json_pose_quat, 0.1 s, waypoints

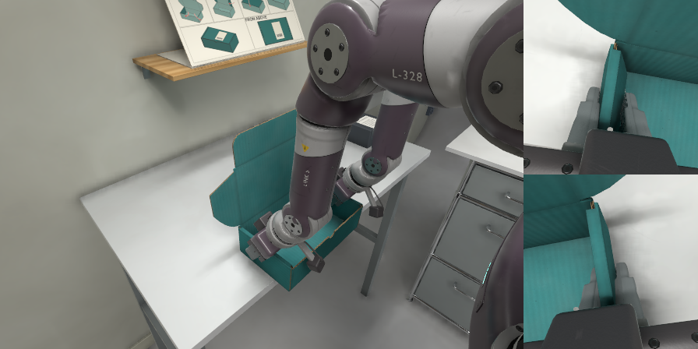R 510 -129 927, 52 2 -85, 4 -100 0, 13. L 508 124 943, 56 1 -83, 4 -100 1, 26. Base. Camera 160 417 1466, 61 -54 -58, -67 -74 -2
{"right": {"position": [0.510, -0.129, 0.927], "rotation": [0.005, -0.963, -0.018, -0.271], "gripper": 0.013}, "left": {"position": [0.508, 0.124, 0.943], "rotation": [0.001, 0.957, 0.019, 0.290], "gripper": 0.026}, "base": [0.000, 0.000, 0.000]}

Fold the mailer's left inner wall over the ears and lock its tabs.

{"right": {"position": [0.513, -0.129, 0.925], "rotation": [0.008, -0.959, -0.018, -0.284], "gripper": 0.009}, "left": {"position": [0.506, 0.131, 0.935], "rotation": [-0.010, 0.958, 0.020, 0.285], "gripper": 0.016}, "base": [0.001, 0.000, 0.000]}
